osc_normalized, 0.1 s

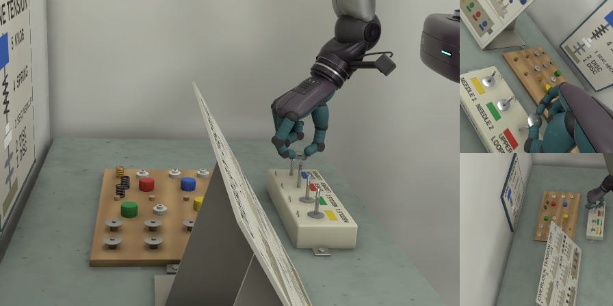R 348 4 79, 0 0 -100, 86 50 0, 10, tips 18 29 107, 18 64 108, 6 45 63, -10 42 56, -22 42 51. Base. Camera 511 1062 423, -4 -95 -30, -100 3 5

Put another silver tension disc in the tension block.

[0.000, 0.002, -0.006, 0.000, 0.000, 0.000, 1.00, 0.000, 0.000, 0.000, 0.000, 0.000, 0.000, 0.000, 0.000, 0.000, 0.000, 0.000, 0.000, 0.000, 0.000, 0.000, 0.000, 0.000, 0.000]
